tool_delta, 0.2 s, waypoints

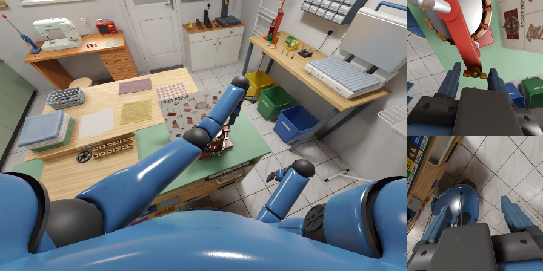R 402 754 195, 0 100 0, 94 0 -35, 94. L 157 586 507, 0 100 0, 13 0 99, 53. Base. Camera 1672, 0 83 56, 100 0 0

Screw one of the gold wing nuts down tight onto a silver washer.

R500500500500500499500 L500501499500500501460 B500500500
